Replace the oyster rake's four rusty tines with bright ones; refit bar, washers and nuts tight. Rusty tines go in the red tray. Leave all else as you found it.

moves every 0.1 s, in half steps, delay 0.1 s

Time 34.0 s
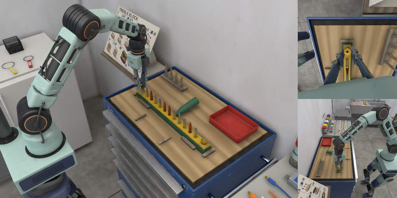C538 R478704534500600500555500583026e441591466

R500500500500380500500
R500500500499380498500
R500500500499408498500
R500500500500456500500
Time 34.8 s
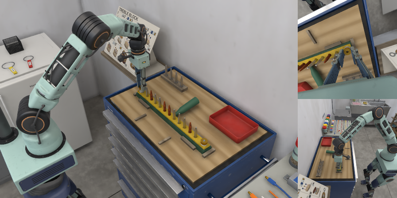C538 R477704534500600500451500587026e448595460

R478472500500534500500
R455476500500548500500
R434488502500562500500
R420504502500572500500
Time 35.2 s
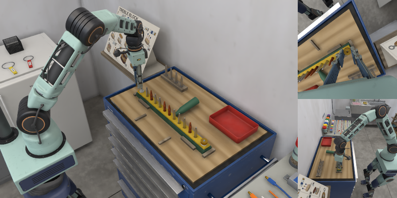C538 R473699534500600500473500596026e443591460

R429532502498576501500
R447554502499578503500
R470564502501570502500
R487560500501556502500
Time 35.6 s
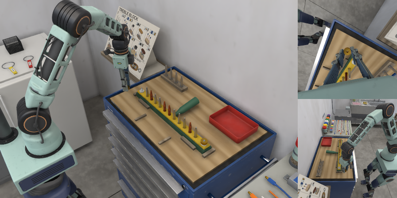C538 R458705534500600499529501596026e434586465

R496546500500538500500
R500528500502522499510
R500512500502510499500
hold
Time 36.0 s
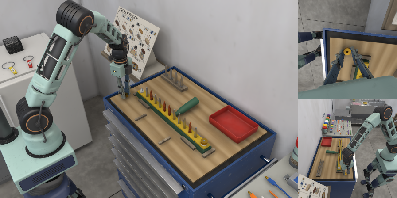C538 R457716534500600500557500582033e435589470

hold
hold
hold
R500488500500506500500
R500474500500518500500
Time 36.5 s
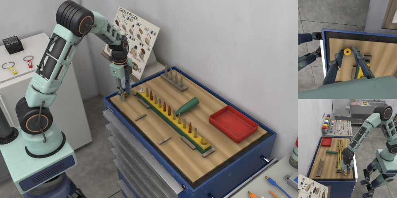C538 R457716534500600500558500582036e435589470

R504450500500536500500
R511434499500552500495
R529434499500562500500
R548446498498568501500
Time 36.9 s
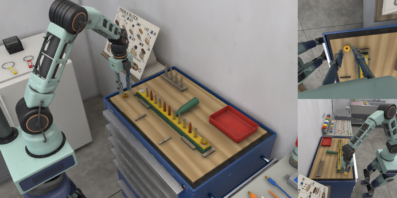C538 R459704534500600500580499560032e429584467

R569472499499568503500
R578494498501562502500
R568512497500554500500
R548522498500546500500
